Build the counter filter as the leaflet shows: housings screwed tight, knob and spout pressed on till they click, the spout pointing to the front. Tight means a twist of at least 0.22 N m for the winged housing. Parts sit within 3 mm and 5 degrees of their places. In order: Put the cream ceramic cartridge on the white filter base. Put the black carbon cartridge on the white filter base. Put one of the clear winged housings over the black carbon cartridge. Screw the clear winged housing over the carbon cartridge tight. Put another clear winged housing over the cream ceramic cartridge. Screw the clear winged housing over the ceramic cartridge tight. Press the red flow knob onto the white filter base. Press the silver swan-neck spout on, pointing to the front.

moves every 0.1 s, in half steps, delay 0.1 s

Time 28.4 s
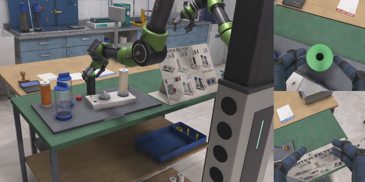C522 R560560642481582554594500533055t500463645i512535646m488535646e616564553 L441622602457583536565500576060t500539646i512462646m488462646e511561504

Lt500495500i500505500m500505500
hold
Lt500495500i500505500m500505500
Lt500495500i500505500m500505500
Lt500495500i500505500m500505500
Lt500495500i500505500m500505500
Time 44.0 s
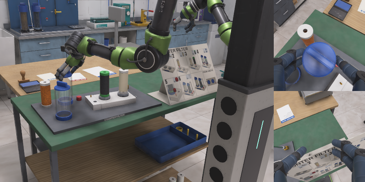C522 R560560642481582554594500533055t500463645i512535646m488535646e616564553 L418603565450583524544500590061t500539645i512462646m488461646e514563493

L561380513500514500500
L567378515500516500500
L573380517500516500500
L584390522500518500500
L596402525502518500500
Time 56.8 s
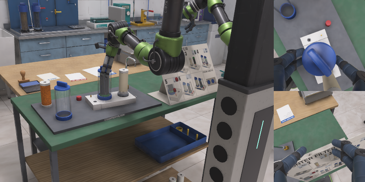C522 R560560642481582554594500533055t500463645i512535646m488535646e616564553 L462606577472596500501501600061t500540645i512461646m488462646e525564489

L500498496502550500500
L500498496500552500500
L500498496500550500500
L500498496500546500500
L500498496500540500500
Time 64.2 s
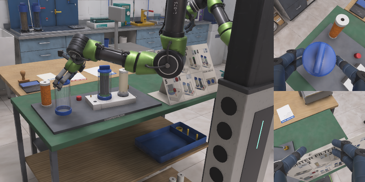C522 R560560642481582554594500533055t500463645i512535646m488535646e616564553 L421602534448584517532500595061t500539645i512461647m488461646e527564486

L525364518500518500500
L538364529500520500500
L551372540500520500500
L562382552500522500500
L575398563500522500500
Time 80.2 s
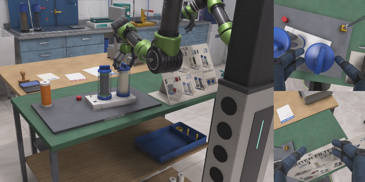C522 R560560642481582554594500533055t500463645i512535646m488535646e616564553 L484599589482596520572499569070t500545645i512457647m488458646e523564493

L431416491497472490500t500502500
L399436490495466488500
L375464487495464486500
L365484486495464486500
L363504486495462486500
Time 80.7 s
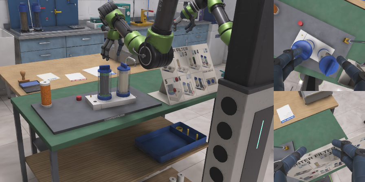C522 R560560642481582554594500533055t500463645i512535646m488535646e616564553 L463587588487598513555496584075t500547645i512455647m488455646e513562503

L363516486495460486500
L371534486493458486500
L381552487493456486500
L397576488493454486500
L413594490495454486500
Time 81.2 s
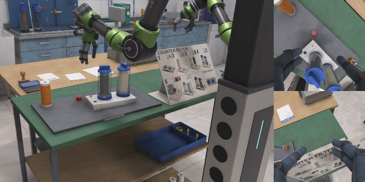C522 R560560642481582554594500533055t500463645i512535646m488535646e616564553 L437595585495600506526496596075t500547645i512455647m488455646e499557510

L435612491495456486500
L455624493495460488500
L474630496495462490500
L490628497495468492500
L498610498498472494500
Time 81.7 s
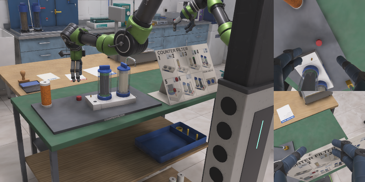C522 R560560642481582554594500533055t500463645i512535646m488535646e616564553 L427623584505600501495499600075t500547645i512455647m488455646e493554513

L504588498498480496500
L504554500500488498500
L504526500
L504508500500498500500
hold
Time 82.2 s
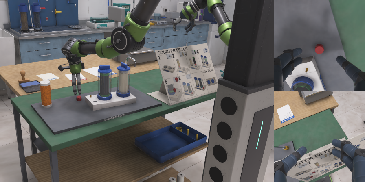C522 R560560642481582554594500533055t500463645i512535646m488535646e616564553 L427632584507600501488500599075t500547645i512455647m488455646e491552514

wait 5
L502498500
hold
hold
L502522500t500491500i500508500m500509500
L502546500500498500500t500488500i500512500m500512500
L502560498t500488500i500512500m500512500
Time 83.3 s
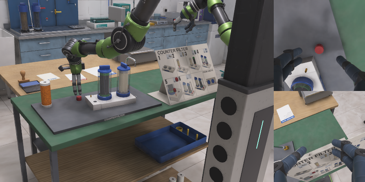C522 R560560642481582554594500533055t500463645i512535646m488535646e616564553 L427635584507600501487500599062t500540645i512460647m488461646e490552515

L502556498t500488500i500512500m500512500
L502538498t500497500i500502500m500502500
L502518498t500493499i500505499m500505499
Lt500499500i500501500m500501500
Lt500495499i500505499m500504499
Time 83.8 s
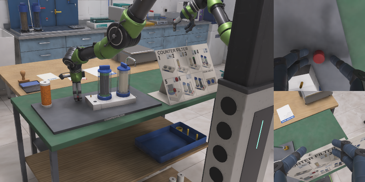C522 R560560642481582554594500533055t500463645i512535646m488535646e616564553 L427643584507600501487500599043t500530645i512470646m488470646e487549518

Lt500498500i500503500m500502500
Lt500497500
Li500502501m500502501
Lt500496501i500504501m500504501
Li500505500
Lt500496500i500506500m500505500
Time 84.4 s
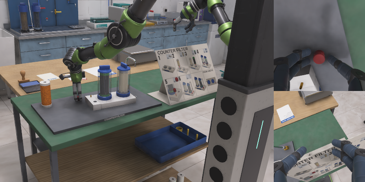C522 R560560642481582554594500533055t500463645i512535646m488535646e616564553 L427643584507600501487500599033t500525646i512475647m488475647e487549518

Lt500494500i500506500m500505500
Lt500494500i500506500m500505500
Lt500495500i500506500m500505500
Lt500494500i500506500m500505500
Lt500499500i500501500m500505500
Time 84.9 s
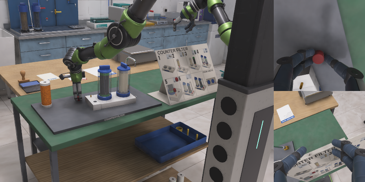C522 R560560642481582554594500533055t500463645i512535646m488535646e616564553 L427643584507600501487500599019t500518646i512483648m488481647e487549518

Lt500496498i500503498m500502499
Lt500493497i500506497m500505498
Lt500489496i500509497m500507497
Lt500490496
hold
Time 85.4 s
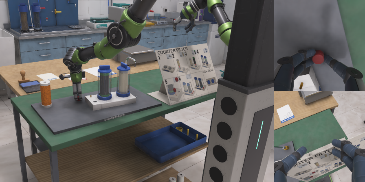C522 R560560642481582554594500533055t500463645i512535646m488535646e616564553 L427643584507600501487500599017t500517645i512483647m488482647e487549518

L502488500
L504470498m500508497
L514454495502508500500
L531444488502518500500
L549444482500528500500
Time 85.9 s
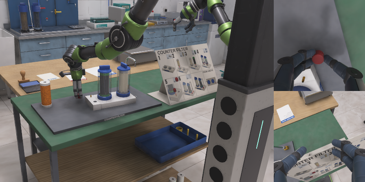C522 R560560642481582554594500533055t500463645i512535646m488535646e616564553 L430636583507600501493499600017t500516645i512483647m488482646e491552515

L564446477500536500500
L568452475500540498500
L566460475500540498500
L553478480500532498500
L535506487500522498500
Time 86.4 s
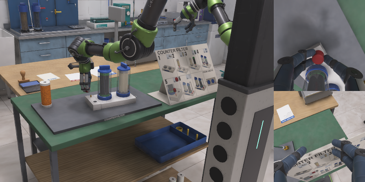C522 R560560642481582554594500533055t500463645i512535646m488535646e616564553 L441628579507600500517499599017t500516645i512483647m488482646e501558508

L519520493
hold
L504508498
hold
hold
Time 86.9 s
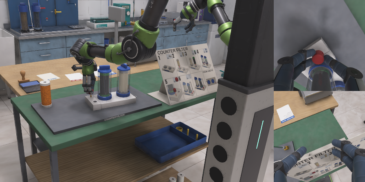C522 R560560642481582554594500533055t500463645i512535646m488535646e616564553 L444631578507600499521499598017t500516645i512483647m488482646e501558507

hold
hold
L502502500498500498500
L500506500496500498500
L500508500494500496500
L500510500
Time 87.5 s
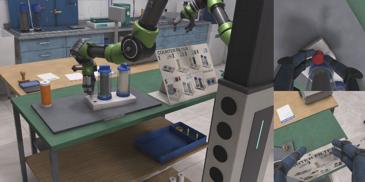C522 R560560642481582554594500533055t500463645i512535646m488535646e616564553 L444632578509600497521501598017t500516645i512483647m488482646e500558508

L502512500
L502512498
L502510498
L502510498
hold
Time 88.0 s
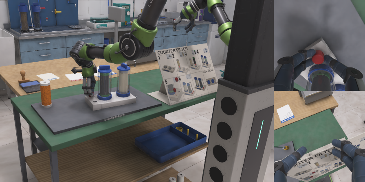C522 R560560642481582554594500533055t500463645i512535646m488535646e616564553 L444635578509599496521502598017t500516645i512483647m488482646e499557509

hold
hold
hold
L502504498t500489496i500511496m500509497
L502512498t500483493i500516494m500515495
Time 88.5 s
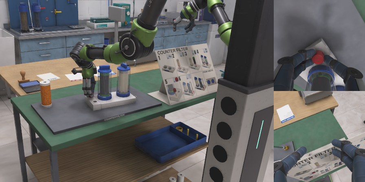C522 R560560642481582554594500533055t500463645i512535646m488535646e616564553 L444636578509599496521502598016t500516645i512484647m488482646e499557510

L502518498t500481492i500517493m500516494
L502520498t500481491
L502524498
L504528498t500482492
L504528498
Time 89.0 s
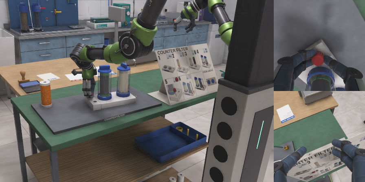C522 R561560641481582554594500533055t500463645i512535646m488535646e616564553 L444637579509600496521502598014t500515644i512484645m488484646e498556511

hold
hold
hold
L502518496t500485494i500514497m500513496
L502510496t500487495i500512497m500511496
L502502496t500489496i500511498m500510497
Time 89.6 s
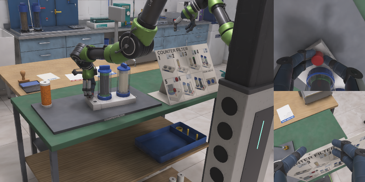C522 R561560641481582554594500533055t500463645i512535646m488535646e616564553 L444637579508600496521502598014t500515644i512484645m488483646e498556511

L504494496t500490497i500510498m500509497
L504494496m500508498
Lt500492498i500508498m500507498
hold
hold
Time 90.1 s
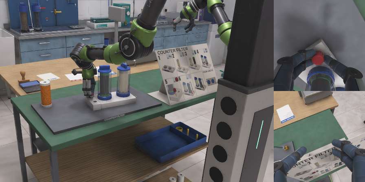C522 R560560642481582554594500533055t500463645i512535646m488535646e616565553 L444636579509600496521502598016t500516645i512484646m488483646e499557510

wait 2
L502498498t500495498i500504499m500503499
L502500498t500499500i500500501m500500501
Lt500502500i500498500m500498500
L502502498t500503500i500497500m500497500
Lt500504500i500496500m500496500
L502494500t500507500i500493500m500495500
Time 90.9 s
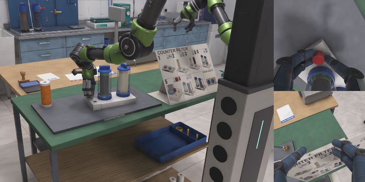C522 R560560642481582554594500533055t500463645i512535646m488535646e616564553 L444637578509599496521502598022t500519645i512481646m488480647e499557510

L502474500t500508500i500492500
L500450504498502502500t500506500i500495500
L498426526496508504500t500502500
L496414552493514509500i500500501m500499500
L498410582487522513500t500499500i500501500
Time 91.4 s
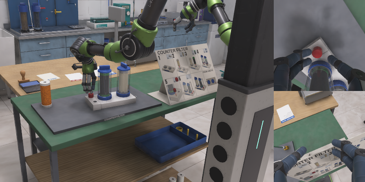C522 R560560641481582554594500533055t500463645i512535646m488535646e616564553 L443625584506600493526505596034t500526645i512475647m488476647e499557511

L504414602483526515500i500501500
L520418611481530517500
L538422611481532519500
L564426602481534519500
L581428594481532519500
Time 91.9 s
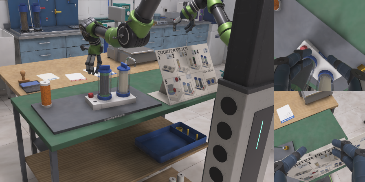C522 R560560642481582554594500533055t500463645i512535646m488535646e616564553 L449609606490597480545522586033t500526645i512475646m488475647e496548528

L593430587481532519500
L599432585481532519500
L600434581481532519500
L602436577481532517500
L611436560481532519500
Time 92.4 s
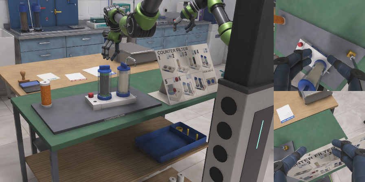C522 R560560642481582554594500533055t500463645i512535646m488535646e616564552 L467596621472592472558539572033t500526645i512475646m488475647e504541544

L619438537481532519500
L623444503481532519500
L615452479483530517500
L588484469487522513500
L558512474491514509500
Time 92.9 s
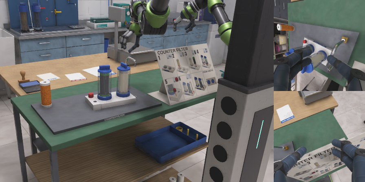C522 R560560642481582554594500533055t500463645i512535646m488535646e616564552 L491586624454584470565555552033t500526645i512475646m488475647e518542547

L527522484
hold
hold
L502500498
hold
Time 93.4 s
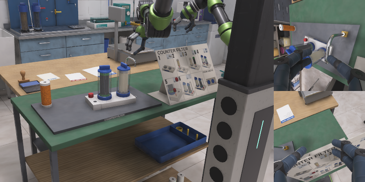C522 R560560642481582554594500533055t500463645i512535646m488535646e616564553 L494589622452582469566557549033t500526645i512475646m488475647e520543545

hold
hold
hold
L498500496
hold
L498498494
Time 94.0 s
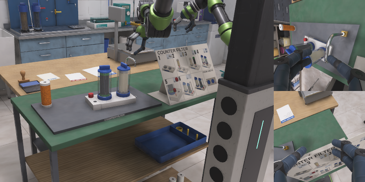C522 R560560642481582554594500533055t500463645i512535646m488535646e616564553 L494588622452582469566557549033t500526645i512475646m488475647e520543545

hold
L500498496
hold
hold
L500520498t500496500i500505500m500505500
L500542500
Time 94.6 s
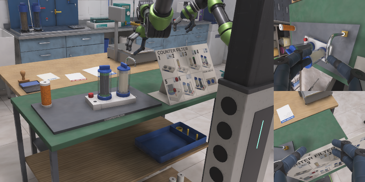C522 R560560642481582554594500533055t500463645i512535646m488535646e616564553 L494589622452582469566557549033t500526645i512475646m488476647e520543545

L500556498t500499500i500501500m500502500
L500552498t500495499i500503499m500504499
L500534498t500499500i500501500m500502500
Lt500496499i500504499m500504499
Lt500501500i500499500m500499500
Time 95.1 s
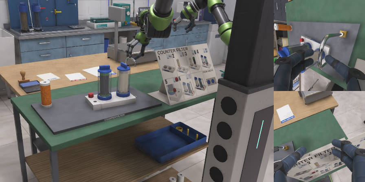C522 R560560642481582554594500533055t500463645i512535646m488535646e616564553 L494598622452582468566558549023t500521645i512480646m488481646e520543545

Li500499500
Lt500501501i500499501
hold
Lt500497500i500504500m500504500
L498500496t500496500i500505500
Lt500495500i500505500m500504500
Lt500496500i500505500m500504500
